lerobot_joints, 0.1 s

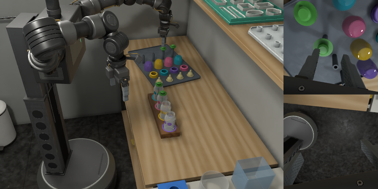R joints 155 48 -135 126 -74 36 -55, 394 -361 1180, 0 0 -100, 53 -85 0, 110. L joints 102 42 -130 56 -67 25 -86, 596 533 942, 0 -1 -100, -20 -98 1, 42. Torso joints 762. Base. Camera 532 -1271 1855, -4 79 -61, 100 5 1
{"right_j1.pos": 154.7, "right_j2.pos": 47.7, "right_j3.pos": -135.0, "right_j4.pos": 126.1, "right_j5.pos": -73.7, "right_j6.pos": 36.3, "right_j7.pos": -55.2, "right_grip.pos": 100, "left_j1.pos": 101.9, "left_j2.pos": 42.2, "left_j3.pos": -130.2, "left_j4.pos": 56.0, "left_j5.pos": -67.3, "left_j6.pos": 25.3, "left_j7.pos": -86.0, "left_grip.pos": 38, "t1.pos": 762.4, "forward.pos": 0.0, "left.pos": 0.0, "turn_left.pos": 0.0}

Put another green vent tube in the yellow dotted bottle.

{"right_j1.pos": 154.8, "right_j2.pos": 47.7, "right_j3.pos": -135.0, "right_j4.pos": 126.1, "right_j5.pos": -73.7, "right_j6.pos": 36.3, "right_j7.pos": -55.2, "right_grip.pos": 100, "left_j1.pos": 100.4, "left_j2.pos": 42.2, "left_j3.pos": -129.1, "left_j4.pos": 51.3, "left_j5.pos": -68.7, "left_j6.pos": 25.9, "left_j7.pos": -90.4, "left_grip.pos": 38, "t1.pos": 762.5, "forward.pos": -0.2, "left.pos": 0.0, "turn_left.pos": 0.0}
